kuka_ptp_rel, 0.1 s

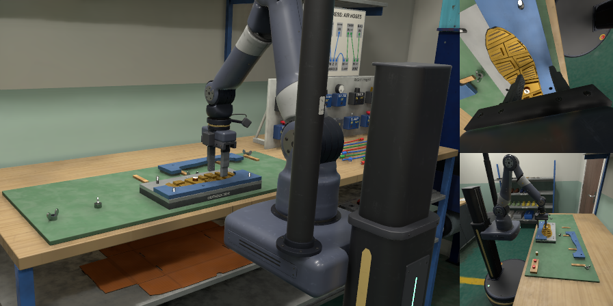R joints 0 27 111 0 43 93, 402 2 85, 0 -1 -100, -100 4 0, 54. Torso joints 522. Base. Camera -616 796 457, 75 -62 -24, -63 -78 4

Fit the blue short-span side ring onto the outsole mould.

PTP_REL {A1 1.66, A2 2.44, A3 -4.22, A4 -0.01, A5 1.51, A6 -2.53}
